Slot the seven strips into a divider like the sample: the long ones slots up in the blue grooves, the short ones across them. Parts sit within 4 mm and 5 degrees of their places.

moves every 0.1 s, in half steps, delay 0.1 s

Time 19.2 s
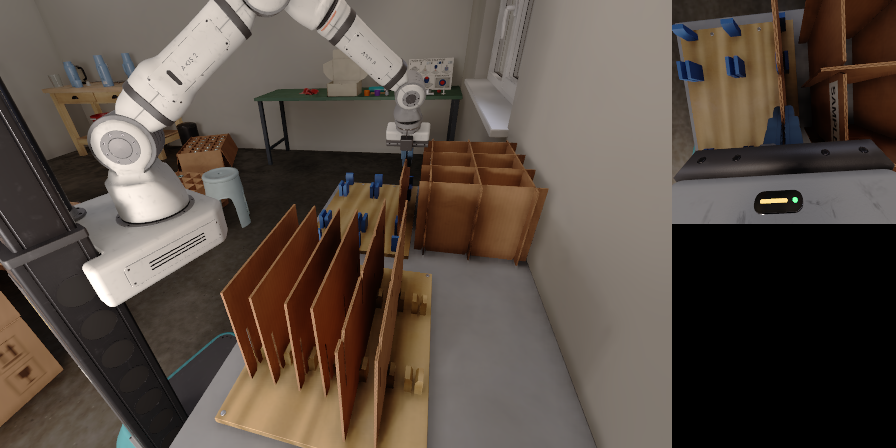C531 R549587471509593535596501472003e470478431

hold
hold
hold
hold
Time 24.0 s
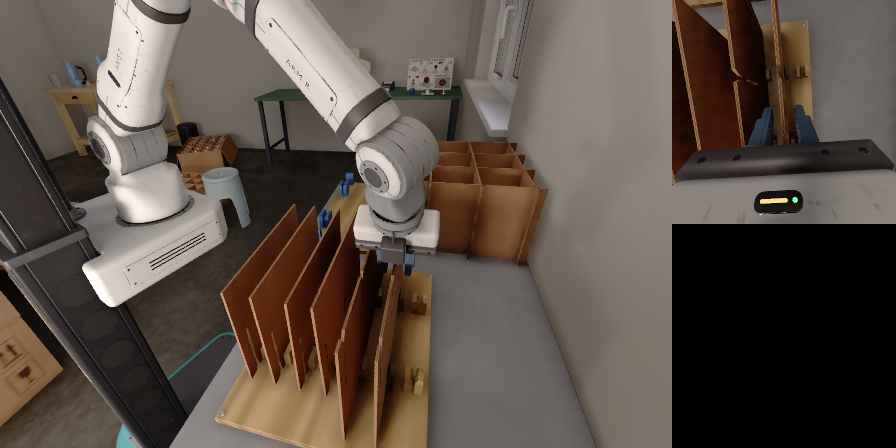C531 R521586353509594534596501472028e455472371

hold
R500500500500500500472
hold
hold
hold
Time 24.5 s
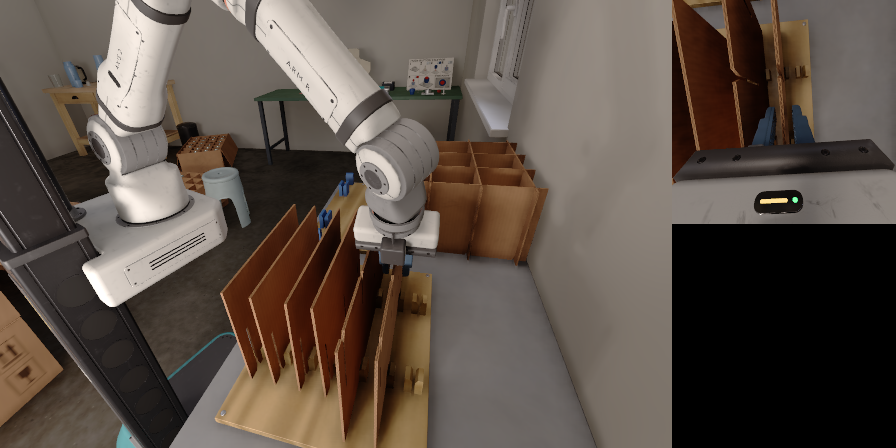C531 R521586353509594534596501472016e455472371

hold
hold
R500496500
R500486500
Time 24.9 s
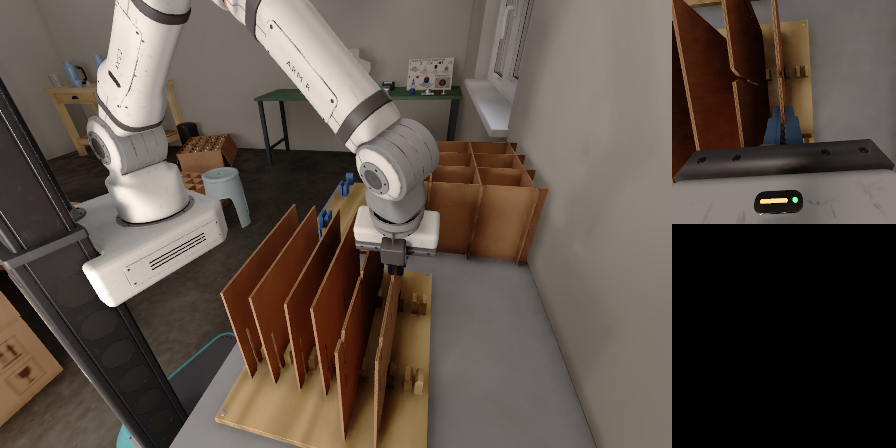C531 R521586353509594534596501472003e455472371

R500470503
R500444503
R499422501
R499404499
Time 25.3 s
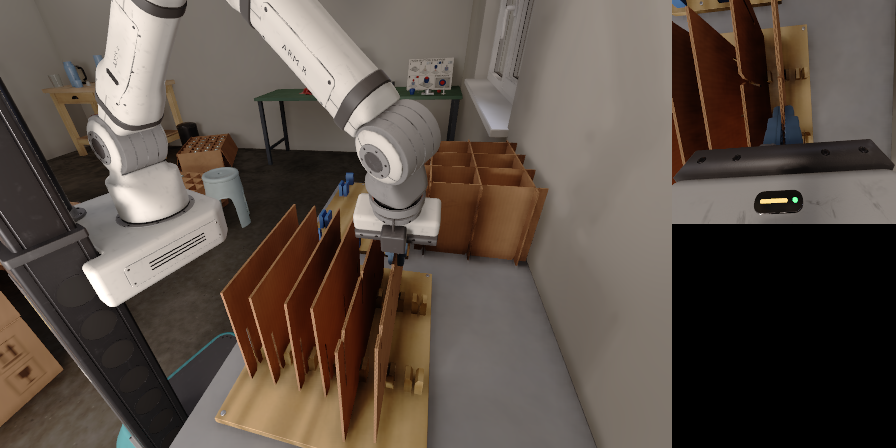C531 R521580353509594534596501472003e453469373

R500396500
R500396503
R500396506
R502396511
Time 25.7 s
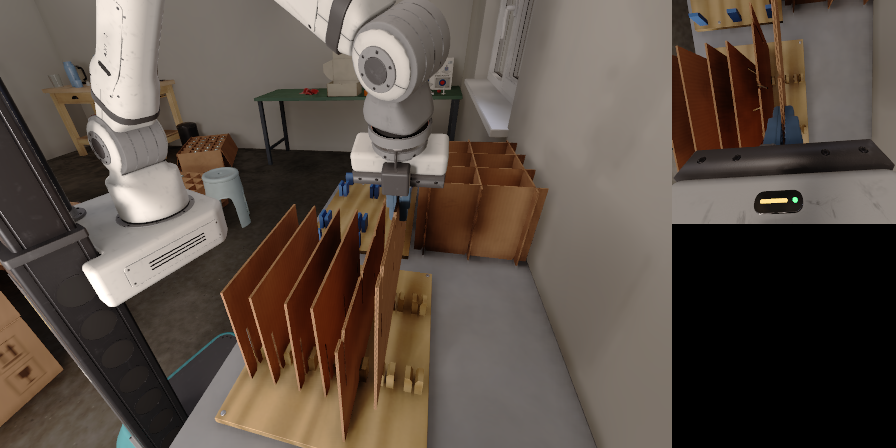C531 R521558353509594534596501472003e445461378

R506398521
R510404537
R514414553
R516440573
